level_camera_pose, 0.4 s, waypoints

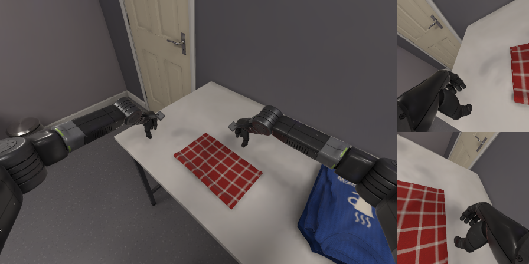R 179 563 520, 0 100 0, -17 0 98, 42, tips 14 18 124, 21 75 125, 4 75 125, -12 76 122, -28 78 110. L -203 563 568, 0 100 0, -11 0 -99, 42, tips 15 -19 125, 21 -75 125, 4 -76 125, -12 -76 122, -28 -77 110. Base. Head -3 45. Camera 1486, 0 71 71, 100 0 0
R545641380500600500483500598042t500500500i500500500m500500500r500500500l500500500 L449641392500600500489500401042t500500500i500500500m500500500r500500500l500500500 B500500500 E500500

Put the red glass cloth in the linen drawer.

R539646379498600498442500581041 L479645368503600501523500403042i500501500m500501500r500501500
